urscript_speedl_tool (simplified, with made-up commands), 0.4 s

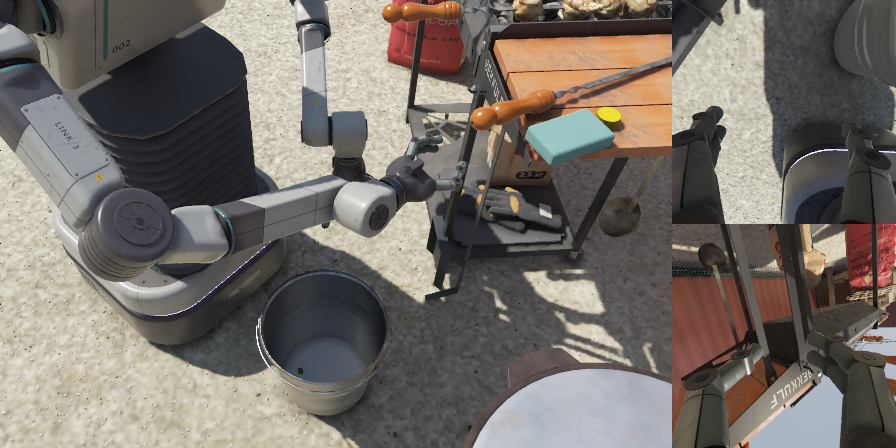R 212 789 800, 70 16 70, -68 -14 72, 48, tips 0 -32 146, 12 33 147, -12 33 147. L 30 1072 926, 0 100 0, -66 0 -75, 126, tips 0 75 145, 12 -74 147, -12 -74 147. Camera 1378, 0 78 63, 100 0 0

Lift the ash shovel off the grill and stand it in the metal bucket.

right: speedl(in_tool([-0.029, 0.042, 0.084, -0.35, -0.30, -0.33]), a=5)
right: rq_move(184)
right: set_thumb([0.000, 0.007, 0.000])
right: set_index([0.000, -0.005, 0.000])
right: set_middle([0.000, -0.005, 0.000])
left: speedl(in_tool([0.000, 0.000, 0.000, 0.00, 0.00, 0.00]), a=5)
left: rq_move(0)
left: set_thumb([0.000, 0.000, 0.000])
left: set_index([0.000, 0.000, 0.000])
left: set_middle([0.000, 0.000, 0.000])
